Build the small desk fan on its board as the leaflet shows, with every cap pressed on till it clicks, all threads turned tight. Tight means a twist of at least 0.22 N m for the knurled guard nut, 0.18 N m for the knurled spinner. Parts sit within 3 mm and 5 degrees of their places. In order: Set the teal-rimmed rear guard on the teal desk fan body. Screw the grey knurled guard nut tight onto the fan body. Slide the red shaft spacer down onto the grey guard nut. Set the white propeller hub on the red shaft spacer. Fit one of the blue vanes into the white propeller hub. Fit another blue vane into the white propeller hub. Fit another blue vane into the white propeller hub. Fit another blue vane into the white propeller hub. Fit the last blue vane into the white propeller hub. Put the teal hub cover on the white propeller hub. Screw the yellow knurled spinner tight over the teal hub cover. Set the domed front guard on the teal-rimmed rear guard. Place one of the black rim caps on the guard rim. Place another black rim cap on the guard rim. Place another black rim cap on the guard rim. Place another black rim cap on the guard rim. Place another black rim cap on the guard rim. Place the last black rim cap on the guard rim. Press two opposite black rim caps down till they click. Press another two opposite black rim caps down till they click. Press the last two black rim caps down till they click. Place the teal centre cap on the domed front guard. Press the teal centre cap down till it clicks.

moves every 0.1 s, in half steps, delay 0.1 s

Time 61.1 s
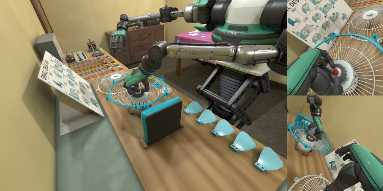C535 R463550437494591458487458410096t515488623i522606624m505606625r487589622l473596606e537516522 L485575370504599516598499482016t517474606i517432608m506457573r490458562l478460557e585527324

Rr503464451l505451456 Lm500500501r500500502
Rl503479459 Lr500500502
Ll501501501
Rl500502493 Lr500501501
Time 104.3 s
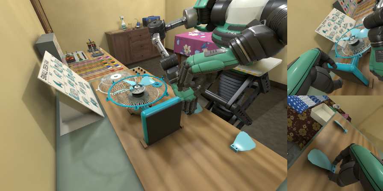C535 R537597358502600497550497413009t515531625i515565625m506543574r490541566l479539559e515531461 L526549328476597509591526466018t515476625i515430626m507457574r490460566l479460559e641513297

R500496500t501507498i501493498m500500498r500500498l500500498
R500472500500504500500t501511496i502489496m500500497r500500497l501500497
R498442499500512500500t501512497i502489497m500500497e491464509
R491410500500526500500i502488497m500500497r500500497l501501497e489442519
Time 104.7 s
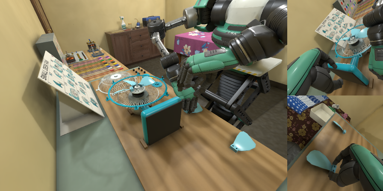C535 R537595358502600497549497413007t515532624i515564625m506543573r490541564l479539558e514531461 L525550328476597509591526466018t515476625i515430626m507457574r490460566l479460559e641513297

R480390504500538500500t501512497i501489497m500500497r500500497e490432526
R463382507500546500500m500500497l500500498e494432532
R444392511500550500500m500500497r499500497l500500498e497438534
R417414516500550500500
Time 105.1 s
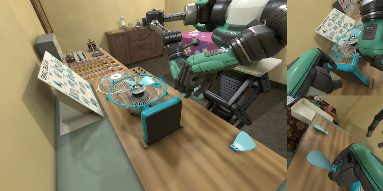C535 R532572359501600496522496403007t515532624i515564625m506544568r491541561l479540554e513518466 L526549328476597509591526466018t515476625i515430626m507457574r490460566l479460559e641513297

R397436522500548500500m500500497r500501497l500501498
R384462525500546500500
R380480525500542500500m500500497r500501498l500501498
R384496525502540501500e502492514
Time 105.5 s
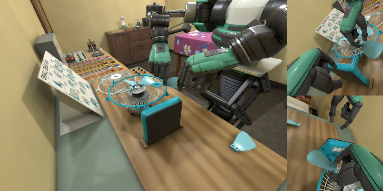C535 R510560364500600496488496401007t515532624i515564625m507544565r490541558l479540552e513511473 L526549328476597509591526466018t515476625i515430626m507457574r490460566l479460559e641513297

R397504522502538501500e502494510
R432514512500526500500m500501499r500501499l500501500e500500500
R468522507499514502500
R491518500499506502500
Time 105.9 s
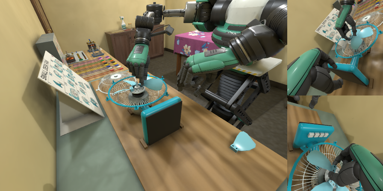C535 R492562367500600497467497406007t515532624i515564625m507544563r490542556l478542551e513510476 L526550328476597509591526466018t515476625i515430626m507457574r490460566l479460559e641513297

hold
hold
hold
R502498501
hold
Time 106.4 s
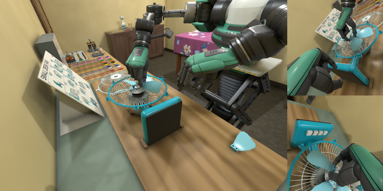C535 R492563368499600496465496406007t515532624i515564625m507545563r490542556l478542551e513511476 L526549328476597509591526466018t515476625i515430626m507457574r490460566l479460559e641513297

R499502502497500492500
R498504504492498485500
R497506505490498480500
R497506507491498482500
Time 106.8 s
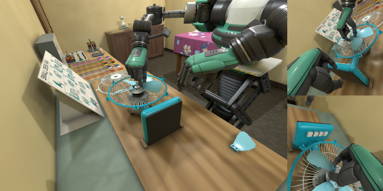C535 R492564368505600493466495406007t515532624i515564625m507545563r490542556l478542551e513512476 L526549328476597509591526466018t515476625i515430626m507457574r490460566l479460559e641513297

R498508504494500489500
R499510502
R503510499
R502512501
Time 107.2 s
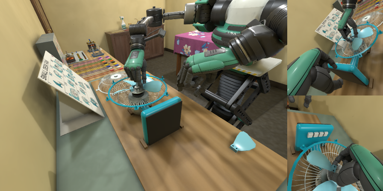C535 R492566368512599490465494406007t515532624i515564625m507545563r490542556l478542551e513515478 L526549328476597509591526466018t515476625i515430626m507457574r490460566l479460559e641513297

R500512500
R500512500
hold
hold
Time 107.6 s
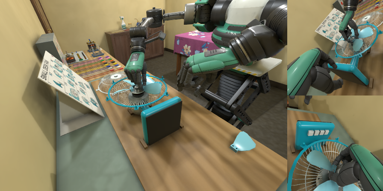C535 R492568368512599490465494406007t515532624i515564625m507545563r490542556l478542551e513516478 L526549328476597509591526466018t515476625i515430626m507457574r490460566l479460559e641513297

hold
Rt501511497r499501499
Rt500505499i501495499
R500496500t500499500i500501500r500499500
Rr501499500
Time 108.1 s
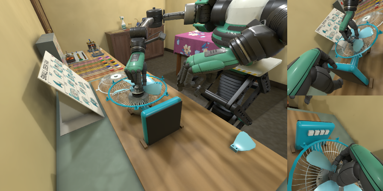C535 R492568368512599490465494406008t515531624i515564625m507545563r490543556l478542551e513516478 L526549328476597509591526466018t515476625i515430626m507457574r490460566l479460559e641513297

Rt500499500i500502500
Rt500498500i500502500
Rt500497500i500503500
Rt500495500m500500501r500500501l500499501
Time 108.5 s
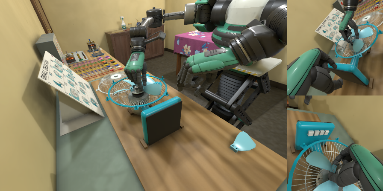C535 R492568368512599490465494406011t515530624i515567625m507545563r491542556l478542551e513516478 L526549328476597509591526466018t515476625i515430626m507457574r490460566l479460559e641513297

R502492501m500499505r500498503l501498503 L505504498500492500500t500503500i500497500
R501472503m500500506r499499506l501497504 L514512493499476497500t500505500i500495500
R498448510497498501500m500500506l501499505 L527522490498456495500
R492432527496496505500m500500502r500500503e506474529 L537530487499438493500t500503500
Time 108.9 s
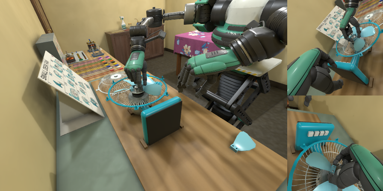C535 R492567368512599490465494406016t515525624i515569625m507544566r491541558l478540553e513516478 L526550328476597508592525470020t515478625i515429626m507457574r490460566l479460559e642513297

R484428548494494508500m500500502r500500502l500500503 L544538485499424493500e523512502
R474436574493492510500m500500502r500500502 L548540483499412493500
R468454597493492510500r500500502l500500502 L550544479502404492500
R461470612493492510500m500500502r500500502 L549544475503400493500
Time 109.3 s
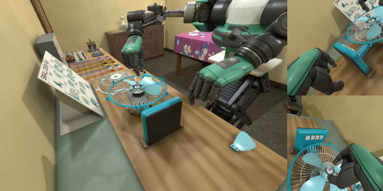C535 R489552377508599486469489405016t515525624i515569625m507544571r490541563l479539558e515512488 L536559324481598496596520522026t515481625i515425626m507457574r490460566l479460559e647515298

R459486616494492508500m499500502r500500502 L551548475503400493500
R459494616492492507500e543508582 L554550474504400491500e436514501
R459496616492492507500m500500502e547504575 L552550474506400492500e433508502
R459500616494494508500 L552550474508400493500e436512505
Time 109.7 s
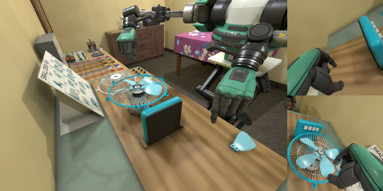C535 R480548400501598481476482405016t515525624i515569625m506544573r490541566l478539559e523514506 L546568318490599490559514579026t515481625i515425626m507457574r490460566l479460559e639518297

R461506612494494508500 L552552474507400494500e446522506
R468512591494494508500 L551552475507402494500e457526506
R478518565496494505500 L549552476508404497500e463516507
R487512533496496503500 L537546482507418499500e471504506
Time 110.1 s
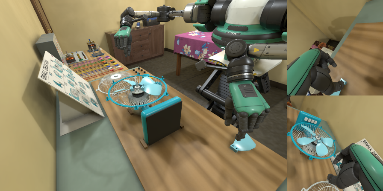C535 R472549422496597475481475405016t515525624i515569625m507544574r490541566l479539559e533515518 L557578313499600492495508600026t515481625i515425626m507457574r490460566l479460559e629522298

R495504511 L524536487505438498500e478506505
L511520494503466499500e488506503
L507508499503486499500
hold
